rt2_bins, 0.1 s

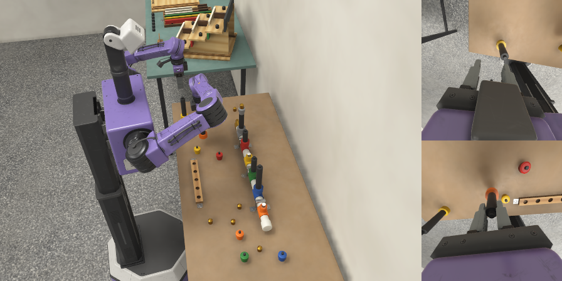R 365 109 958, 1 0 -100, -3 -100 0, 23. L 318 378 1003, 0 0 -100, -13 -99 0, 48. Base. Camera 93 -1251 2146, 16 71 -69, 97 -26 -4

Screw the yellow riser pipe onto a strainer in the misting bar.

0 132 111 136 130 129 138 255 128 122 122 128 128 128 124 128 128 128
